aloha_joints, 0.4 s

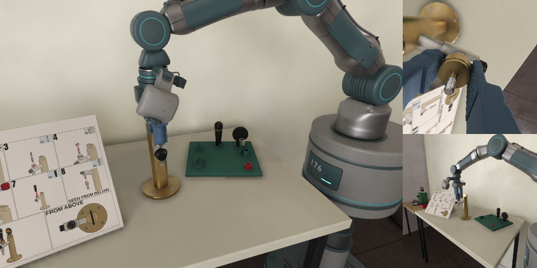R joints 2 46 61 0 72 -6, 728 -22 228, 1 -1 -100, -7 100 -1, 36. Torso joints 219. Base. Camera 823 519 497, -32 -84 -43, -93 36 -2
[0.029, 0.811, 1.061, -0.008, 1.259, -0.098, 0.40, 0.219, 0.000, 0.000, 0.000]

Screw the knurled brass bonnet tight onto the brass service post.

[0.036, 0.844, 0.999, 0.003, 1.290, 0.533, 0.29, 0.219, 0.000, 0.000, 0.000]
